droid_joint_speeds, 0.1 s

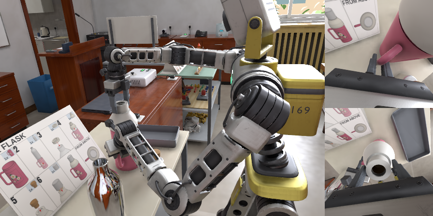R joints 92 18 -82 69 -91 99 64, 536 -88 1059, 0 0 -100, -23 -97 0, 72. L joints 33 11 -38 92 -148 73 -3, 531 6 891, 44 -42 -79, -69 -72 0, 14. Torso joints 455. Base. Camera 126 748 1441, 25 -88 -40, -97 -25 -6

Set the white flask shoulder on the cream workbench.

[-0.01, 0.01, 0.01, 0.01, -0.01, 0.01, 2.08, 0.34, 0.00, 0.00, 0.00, 0.00, 0.00, 0.00, 0.00, 1.00, 0.000, 0.000, 0.000, 0.00]
